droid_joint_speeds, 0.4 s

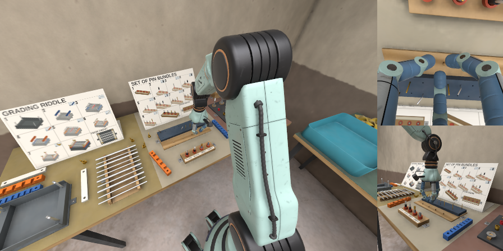R joints 25 20 104 6 47 -83, 415 -200 84, 0 0 -100, 58 81 0, 17, tips 0 -16 146, 14 8 146, -15 8 146. Torso joints 237. Base. Camera 39 160 638, 56 -44 -71, -62 -79 0

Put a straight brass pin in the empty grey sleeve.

[-0.18, 0.39, -0.70, -0.06, 0.31, 0.04, 0.88, 0.000, 0.000, 0.000, 0.000, 0.000, 0.000, 0.000, 0.000, 0.000, 0.000, 0.000, 0.000, 0.000]
